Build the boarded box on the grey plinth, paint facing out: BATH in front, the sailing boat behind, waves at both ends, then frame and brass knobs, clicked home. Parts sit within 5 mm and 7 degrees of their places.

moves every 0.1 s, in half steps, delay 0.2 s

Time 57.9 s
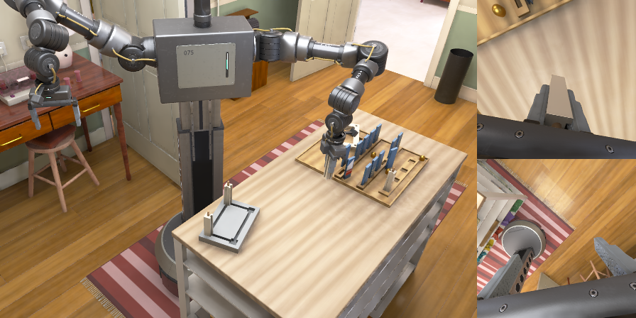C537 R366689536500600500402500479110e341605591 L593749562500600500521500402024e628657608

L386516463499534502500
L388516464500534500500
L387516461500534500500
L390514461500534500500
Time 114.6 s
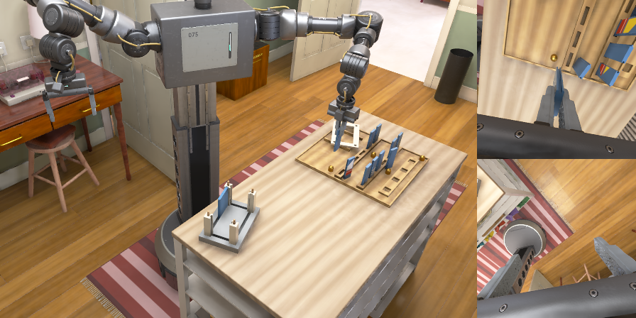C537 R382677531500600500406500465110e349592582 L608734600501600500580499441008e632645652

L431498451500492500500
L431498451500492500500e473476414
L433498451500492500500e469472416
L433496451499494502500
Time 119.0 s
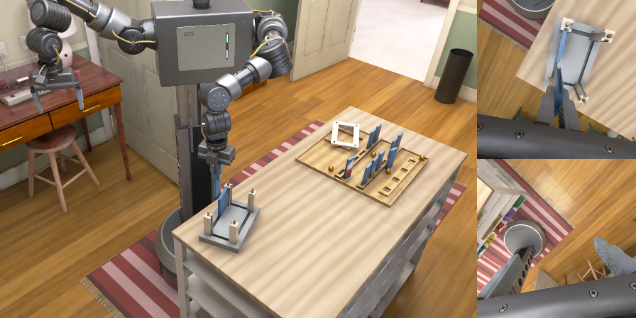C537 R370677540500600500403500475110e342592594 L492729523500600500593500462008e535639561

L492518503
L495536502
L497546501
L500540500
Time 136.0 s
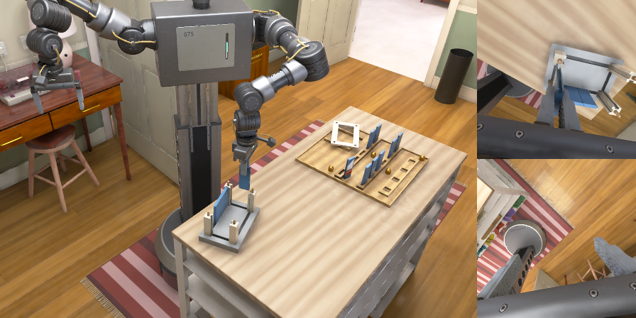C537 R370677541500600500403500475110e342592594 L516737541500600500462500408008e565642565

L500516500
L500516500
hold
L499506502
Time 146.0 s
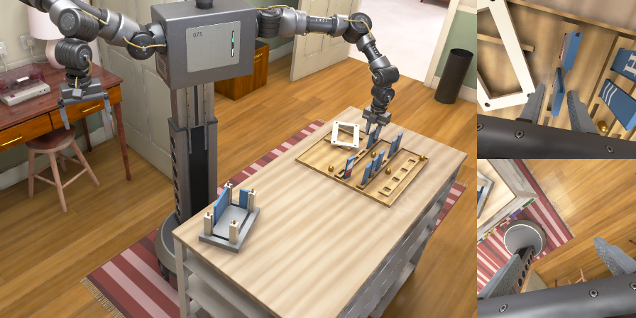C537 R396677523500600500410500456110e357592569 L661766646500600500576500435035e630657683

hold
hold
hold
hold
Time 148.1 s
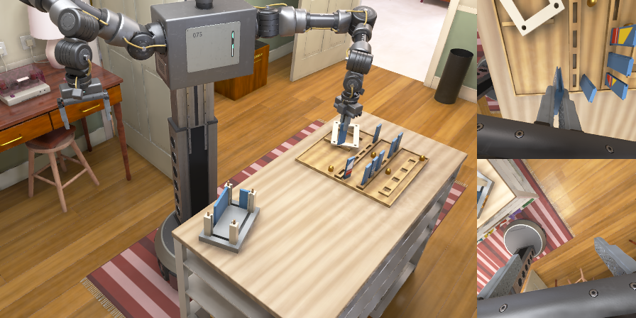C537 R396677523500600500410500456110e357592569 L617739617501600500552500415008e632647670

L399486434500528500500
L401486435500528500500e471484383
L402488433501528503500e459468379
L402488433501528503500e448462378
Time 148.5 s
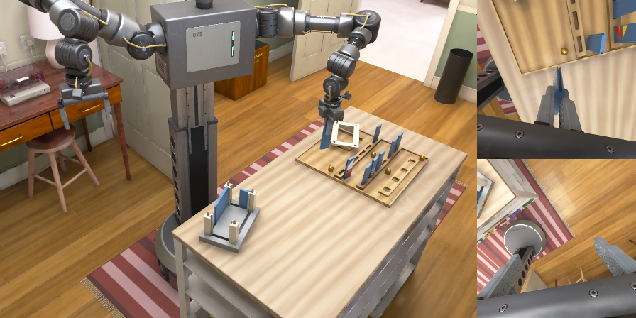C537 R396677523500600500410500456110e357592569 L599736605501600500537500407008e629644648

L402486433500528500500
L401488435500528500500
L399486434499528502500
L403486436499528502500
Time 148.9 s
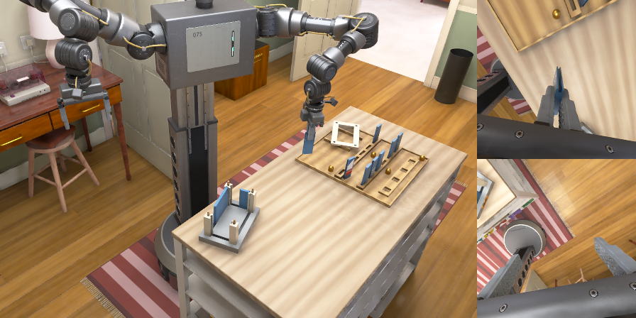C537 R396677523500600500410500456110e357592569 L577733590500600500516500401008e619638624

L403488436500528500500e420482411
L403488436500528500500
L401486435498528499500
L401484435497528501500
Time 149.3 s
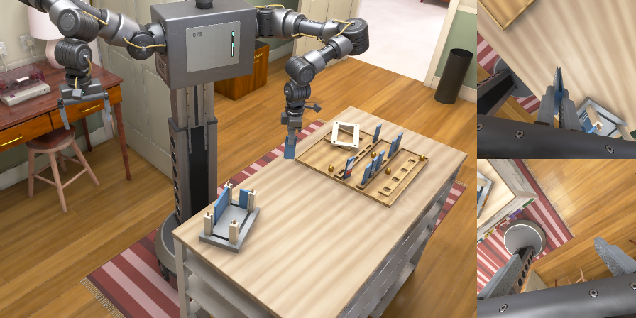C537 R396677523500600500410500456110e357592569 L557730577500600500496500400008e605636604

L401486435499528502500
L403488436500526500500
L401490435500522500500e399486447
L403492436500518500500e395486454
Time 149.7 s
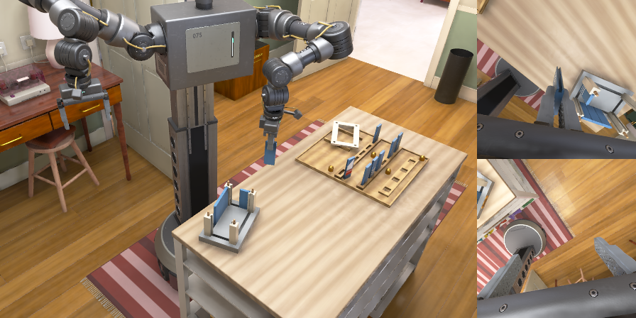C537 R395677523500600500410500456110e357592570 L537727564500600500477500403008e587634590

L406500438497514501500
L416514445497508501500
L436534458
L462550473
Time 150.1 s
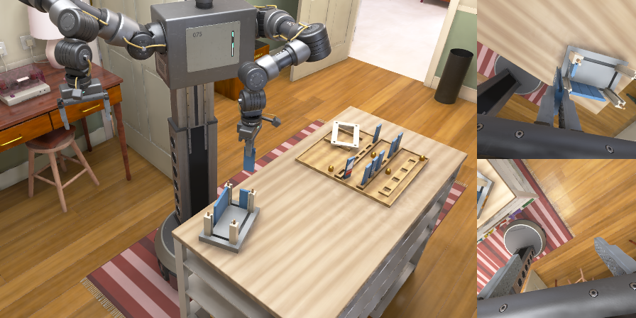C537 R395677523500600500410500456110e357592569 L517725551500600500464500407008e565633580

L484554487
L497548496500500500500
L502532501
hold
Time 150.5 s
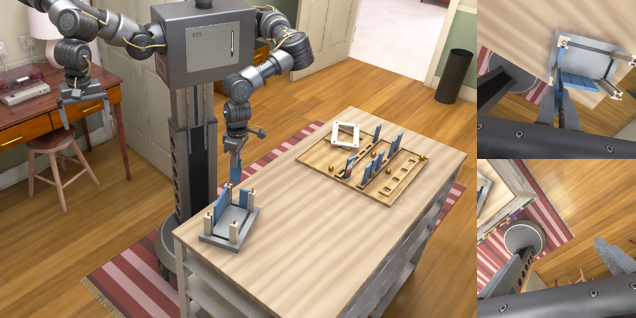C537 R395677523500600500410500456110e357592569 L508733544500600500463500407008e554640576

hold
hold
hold
L502506501500502500500
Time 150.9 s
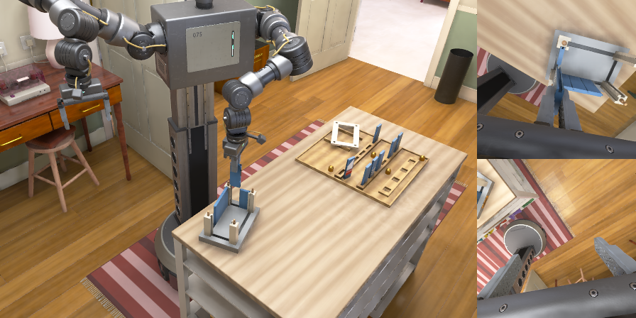C537 R395677523500600500410500456110e357592569 L508737544500600500463500407008e553643576

L504510500
L503514499
L502514501
L499516502
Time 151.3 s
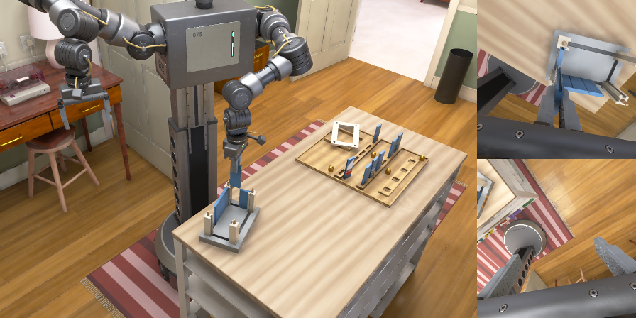C537 R396677523500600500410500456110e357592569 L508738544500600500462500408008e553643576

L500516500
hold
hold
hold
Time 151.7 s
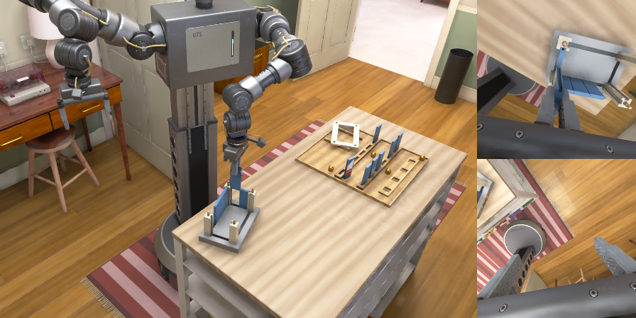C537 R395677523500600500410500456110e357592569 L508740544500600500462500408008e553645576

L499522502
L499544502
L500566500
L501572498
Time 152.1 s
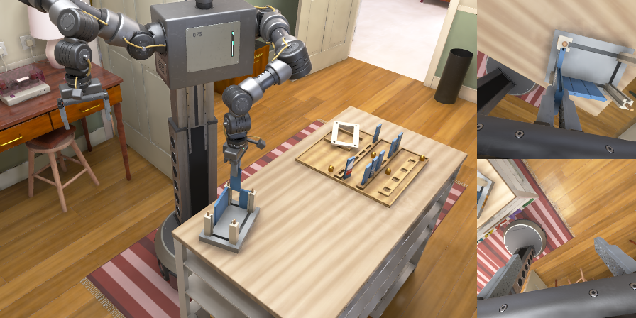C537 R395677523500600500410500456110e357592569 L508743545500600500462500408008e553646576

L502564501
L502546501497500501500e494524499
L500538500
L502536501
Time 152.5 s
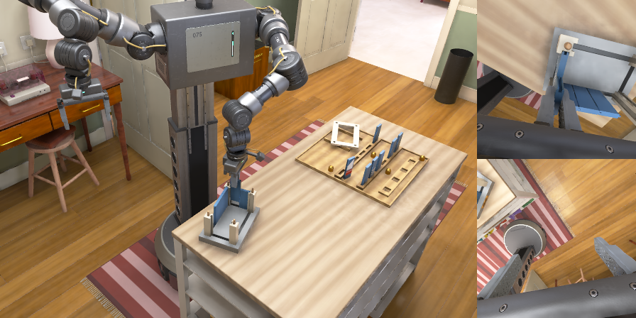C537 R395677522500600500410500456110e357592569 L508756545500600500462500408008e551656576

L499534502
L500530500
L500524500
L500518500
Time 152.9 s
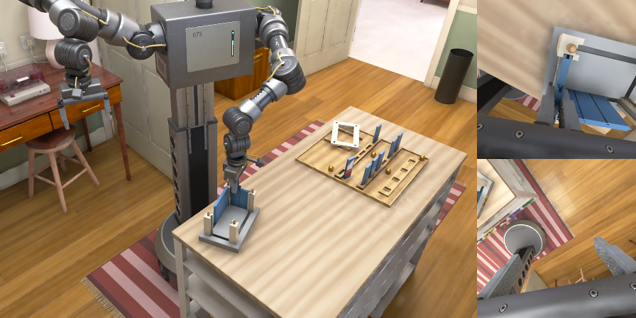C537 R395677523500600500410500456110e357592569 L508762545500600499462499408008e550660576

hold
hold
hold
hold
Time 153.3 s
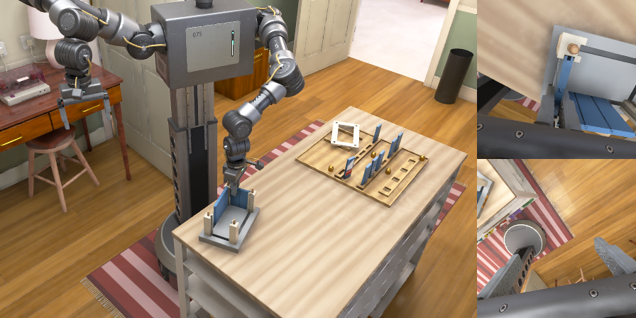C537 R395677523500600500410500456110e357592569 L508764545500600499462499408008e549662576

L500504500
L500502500500500500527
hold
hold
hold
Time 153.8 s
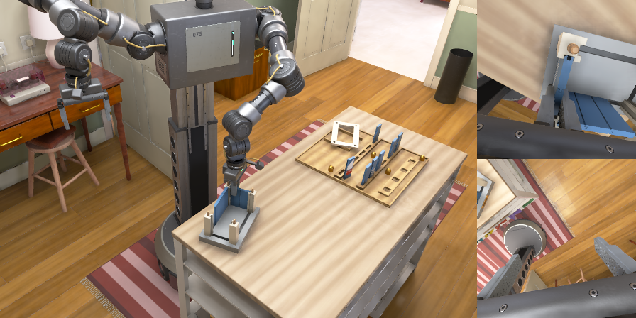C537 R395677523500600500410500456110e357592569 L508764545500600500462500408015e549662576

L502500501
hold
hold
hold
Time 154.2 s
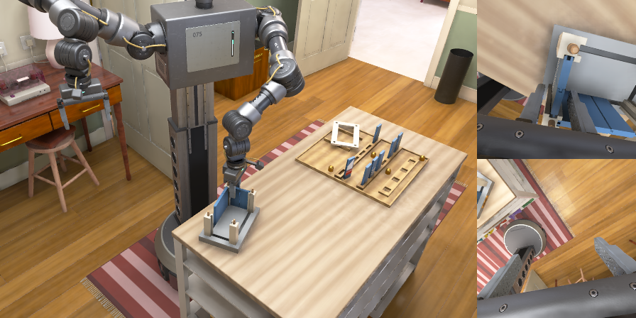C537 R395677523500600500410500456110e357592569 L508764545500600500462500408035e549662576

L500498500
L500482500
L503462504
L518440514
L538428527
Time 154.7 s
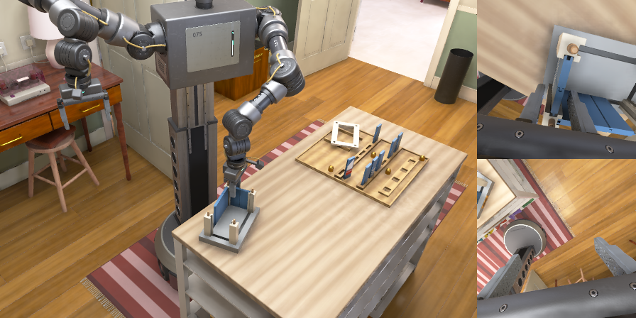C537 R395677523500600500410500456110e357592569 L508763545500600500462500408035e550661576

L564436542500496500500
Re501498503 L583456557502494501500e597454526
Re501498503 L595478565502488501500e603468536
L597490569502484501500
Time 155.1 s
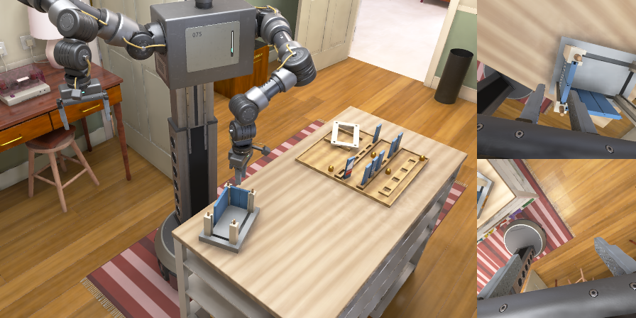C537 R395677522500600500410500456110e357592569 L515750549500600499462499407035e561652577

L597502569500480500500
L597504569501478498500
L597506569503476499500
L597506569502474501500e589494567
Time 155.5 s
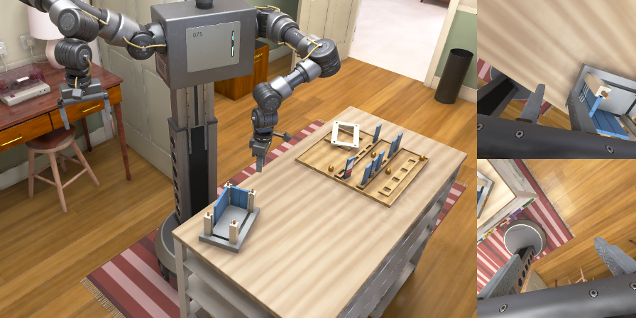C537 R396677523500600500410500456110e357592569 L534746562500600499472499404035e582648586

L597508569500474500500
L597506569500476500500
L597506569500476500500
L599506570500474500500
